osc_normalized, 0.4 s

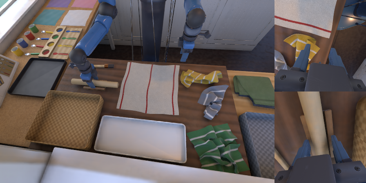R 447 -318 858, 0 0 -100, 100 0 0, 54. L 281 203 952, 0 0 -100, -100 -1 0, 49. Base. Camera 858 51 1540, -47 -12 -87, -13 99 -6

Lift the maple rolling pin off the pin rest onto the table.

[0.000, 0.006, -0.027, 0.000, 0.000, 0.000, -0.15, 0.000, 0.000, 0.000, 0.000, 0.000, 0.000, -0.04, 0.000, 0.000, 0.000]
